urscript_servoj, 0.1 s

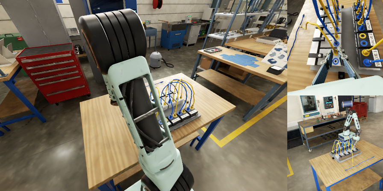R joints -14 24 -15 129 -65 38 135, 441 -171 102, 15 -63 -76, -98 -22 -1, 21. Torso joints 363. Base. Head -29 40. Camera -6 93 659, 67 -38 -64, -49 -87 0
servoj([-0.2486, 0.4144, -0.2580, 2.2454, -1.1304, 0.6610, 2.3544])
rq_move(217)
set_torso([0.363])
set_base([0.000, 0.000, 0.0000])
set_head([-0.5142, 0.6986])

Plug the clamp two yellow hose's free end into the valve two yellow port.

servoj([-0.2575, 0.3937, -0.2499, 2.2501, -1.1117, 0.6805, 2.3416])
set_head([-0.5122, 0.6980])
